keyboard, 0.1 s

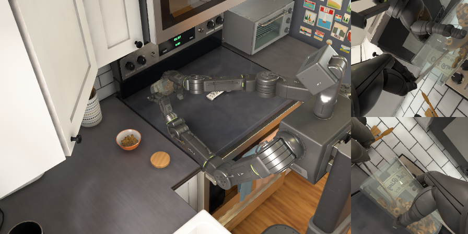R -82 1105 1413, -37 82 43, -59 -57 57, 76, tips 13 -6 104, 17 84 105, 3 82 107, -11 83 103, -23 89 85. L -146 1096 1319, -77 2 64, -18 96 -24, 0, tips 13 -32 104, 18 -43 106, 4 -43 105, -11 -42 102, -23 -40 92. Camera 1293, -3 68 73, 100 4 0

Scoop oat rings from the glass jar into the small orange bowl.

R> x15 L> a2 f2 s2 i2 l1
